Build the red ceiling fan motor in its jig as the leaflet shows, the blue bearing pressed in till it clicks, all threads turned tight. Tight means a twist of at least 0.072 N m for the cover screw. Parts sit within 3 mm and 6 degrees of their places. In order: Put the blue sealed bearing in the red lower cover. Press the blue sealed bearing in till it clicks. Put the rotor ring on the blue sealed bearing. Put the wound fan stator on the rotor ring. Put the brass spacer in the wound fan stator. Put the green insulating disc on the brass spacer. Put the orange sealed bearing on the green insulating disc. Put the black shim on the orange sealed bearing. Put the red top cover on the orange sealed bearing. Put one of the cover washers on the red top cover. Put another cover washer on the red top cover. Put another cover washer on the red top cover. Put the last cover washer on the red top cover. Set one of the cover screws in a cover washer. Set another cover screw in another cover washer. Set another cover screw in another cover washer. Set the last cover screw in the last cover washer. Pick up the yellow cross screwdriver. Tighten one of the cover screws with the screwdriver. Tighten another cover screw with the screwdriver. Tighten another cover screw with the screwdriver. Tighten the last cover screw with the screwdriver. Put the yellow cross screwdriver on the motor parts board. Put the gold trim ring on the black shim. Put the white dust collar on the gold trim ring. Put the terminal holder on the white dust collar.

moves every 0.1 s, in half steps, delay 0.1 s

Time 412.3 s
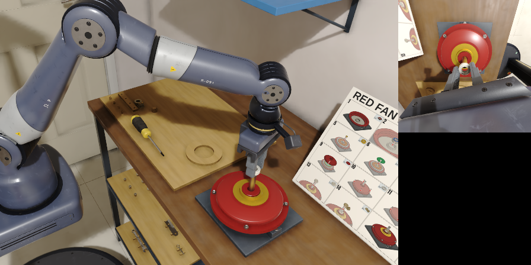C538 R536643396500600500438500422027e455560399

hold
R500508500
R500514500
R497516499
R497514499
hold
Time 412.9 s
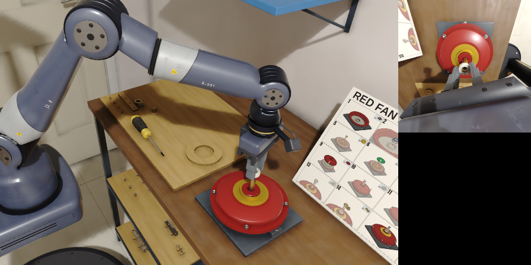C538 R536646396500600500438500422027e456560399

R498502501
hold
hold
R498514501
R497530499
R497540499
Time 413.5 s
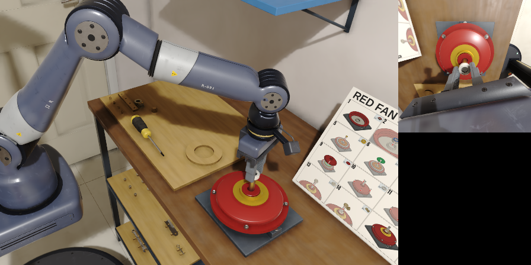C538 R536648396500600500438500422027e457561399

R500542500
R498536501
R497524499
R497510499
hold
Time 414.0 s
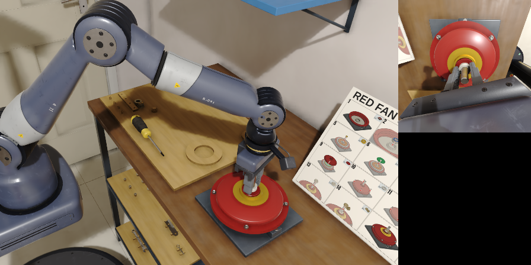C538 R536658396500600500438500422027e460564399

hold
R498500501500500500510
hold
hold
hold
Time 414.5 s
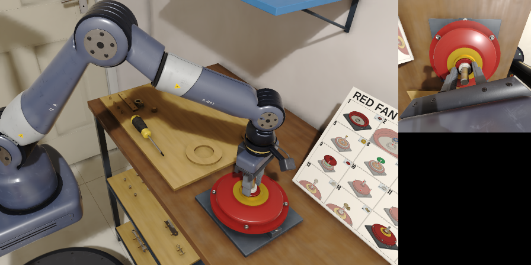C538 R536659396500600500438500422037e460564399

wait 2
R499480498
R499458498
R498434501
R495422504
R483424519
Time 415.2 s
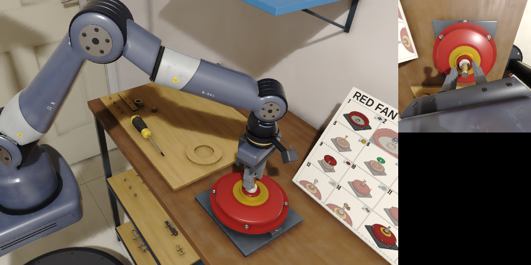C538 R536648396500600500438500422037e456560399

R468438540500502500500
R448460567500504500500
R433480587500504500496
R426496595500506500500
R424508596501508502496
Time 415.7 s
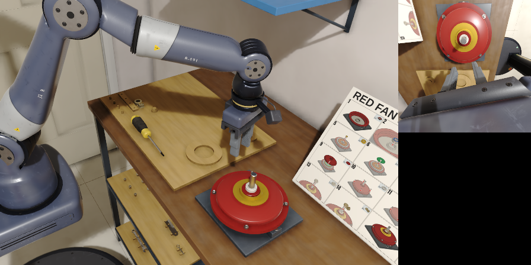C538 R524637412501600500435500424033e442550407

R426514595501508502495
R428518594500510500500
R428522594500510500500
R428524594503512501500
R429524592503512501500
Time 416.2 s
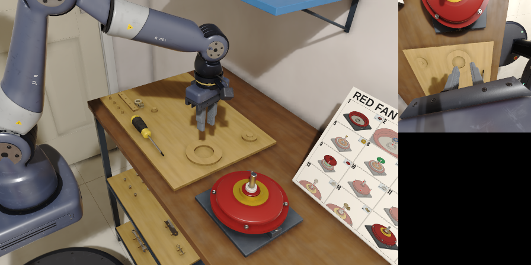C538 R504642439500600499429500430028e431546415

R429526592501512502500
R429530592500512500500
R429532592500512500500
R429530592501512502500
R430530591503510501500
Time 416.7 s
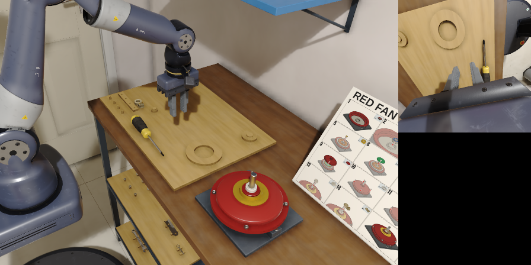C538 R485650464500600499421500438028e426546425

R430534591502508499500
R430534591500508500500
R430534591501508502500
R432536590501506502500
R433536587503504501500
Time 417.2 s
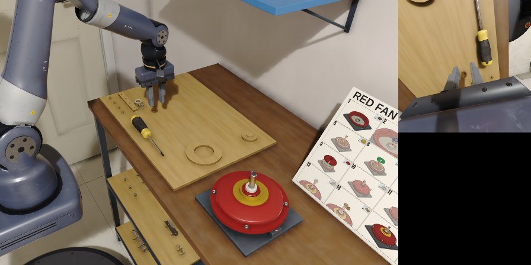C538 R468658487500600499417500444028e424549436

R441532580502504499500
R453524560
R470516539
R486506518
hold
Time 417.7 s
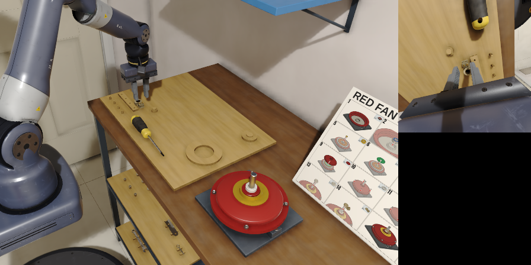C538 R454666507501600500415500447028e421555449

hold
hold
hold
hold
R502498495
hold
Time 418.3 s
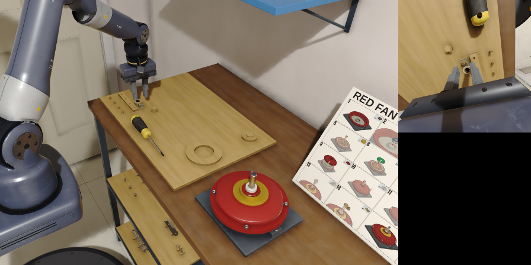C538 R453667507501600500415500447028e421555449

hold
hold
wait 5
R501516497501498502500
R501532497
R501536497
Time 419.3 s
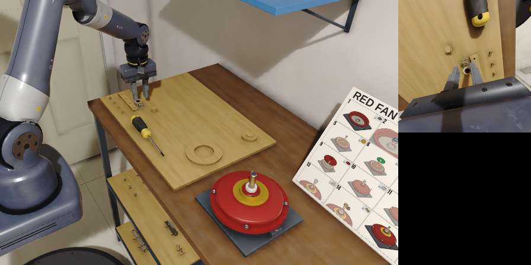C538 R453669507500600500416500446028e422556450

R499528498
R498514496
hold
R501498497
hold
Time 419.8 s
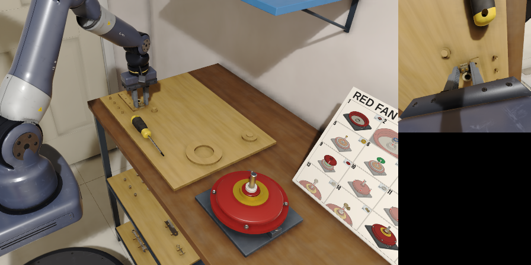C538 R453674507500600500416500446028e423558452

R501498497500500500496
R499498498
R499498498500500500496
hold
R501498497500500500496
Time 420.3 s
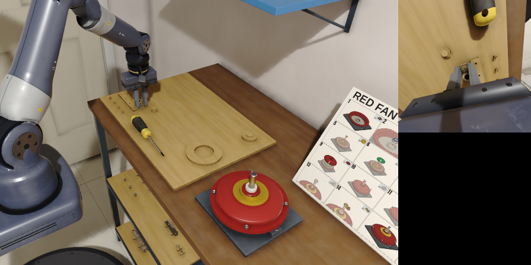C538 R453674507500600500416500446020e423558452

hold
R499500498500500500496
hold
R499498498500500500496
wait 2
R503480496
R508460489
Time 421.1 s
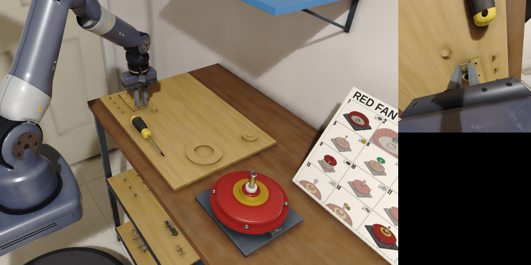C538 R453674507500600500416499446017e423557452

R525444464
R545440436
R559444419
R565454409500498500500
R568462405
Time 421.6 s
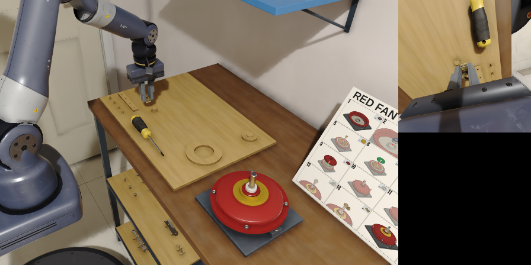C538 R462660495500600500416500446017e423551440

R570466405
R570470405
R570472405
R570476405
R571478404
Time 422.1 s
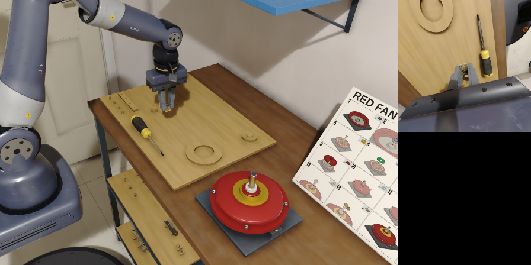C538 R483651467499600500416500445017e427546423

R573480403
R573480403499498498500
R571482404
R571482404
R573484403
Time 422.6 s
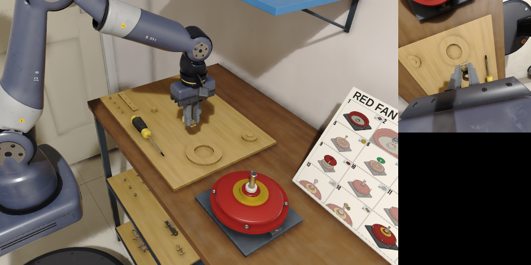C538 R503646440500600500417500445017e434547414

R571486404
R571486404
R573486403
R573490403
R570492405
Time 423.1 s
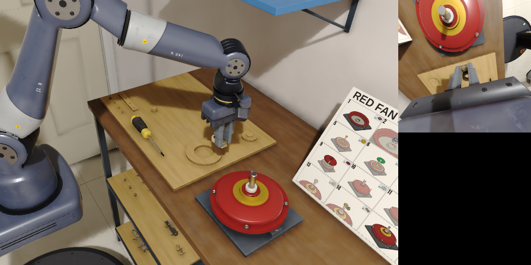C538 R523642414500600500417500445017e446553405

R570494405500498500500
R564496412
R549502435499500498500
R530506457
R513504481
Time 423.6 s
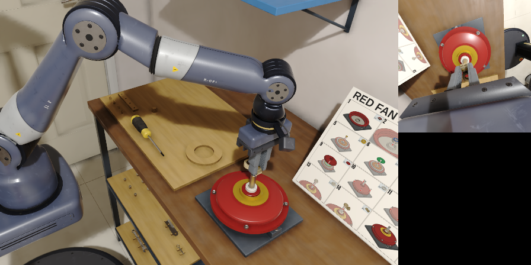C538 R539641392500600500417500444017e458562397

R502500495
hold
R498498501
R498500501
R498506501
R497514499
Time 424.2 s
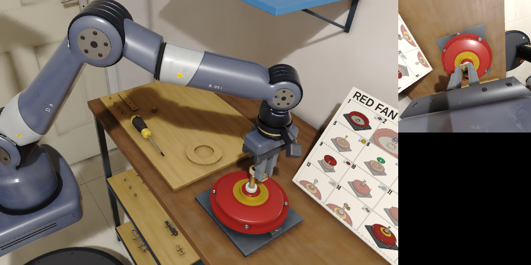C538 R540642390500600500417500444017e458563397

R499516498
R500514500
R498508501
hold
hold
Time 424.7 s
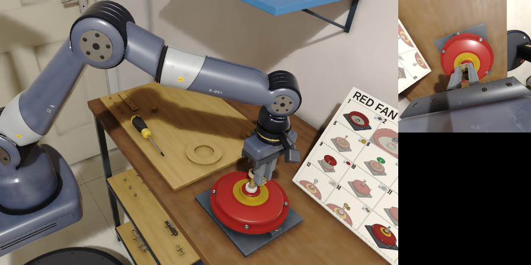C538 R540646390500600500417500444017e459563397

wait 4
R496500502
hold
hold
hold
R498510501
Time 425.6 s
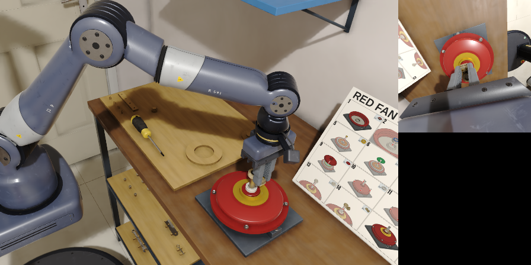C538 R540646390500600500417500444017e459563397

R497522499
R497530499
R497532499
R498528501
R498518501
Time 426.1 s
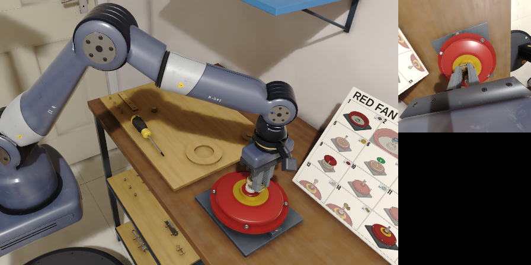C538 R540652390500600500417500444017e460565397

R498508501
hold
hold
R497498499500500500510
R497498499500500500509
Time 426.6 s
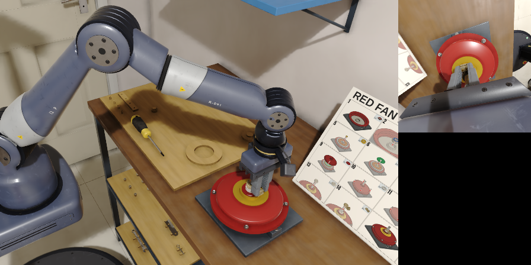C538 R540655390500600500417500444018e461565397

hold
hold
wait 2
R500482500
R498464501
R496444500
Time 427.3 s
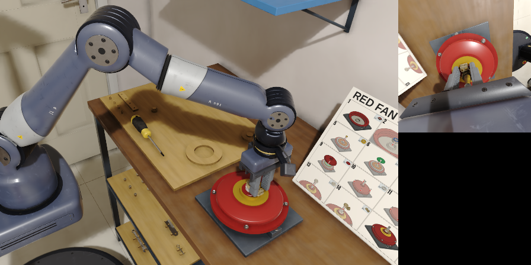C538 R540653390500600500417500444026e461565397

R489432501502500499534
R464428499
R434432501
R410440501
R401454501
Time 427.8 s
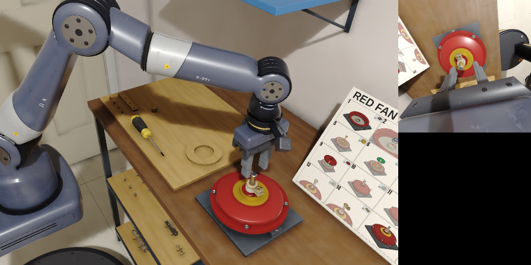C538 R532636390500600500417501444045e450556397

R399472502
R408492502
R436510500
R466520499
R488516499
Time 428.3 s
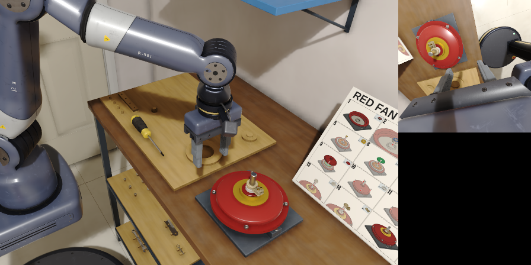C538 R509631391501600500417501444060e429544398

R496506500
hold
hold
hold
R500500500
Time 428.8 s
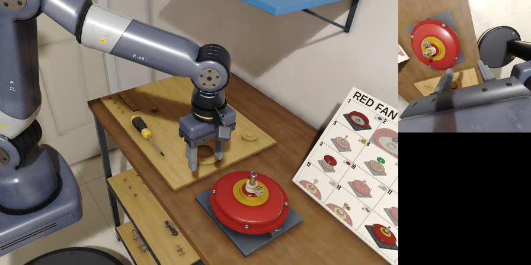C538 R507633391500600500417500444060e429543398

hold
hold
hold
hold
hold
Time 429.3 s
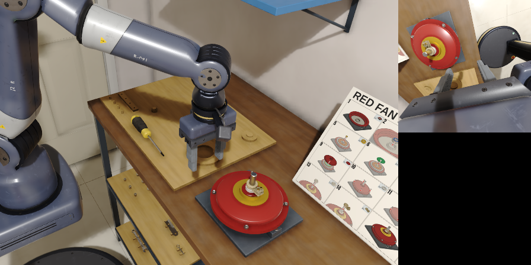C538 R507633391500600500417500444060e429544398

done
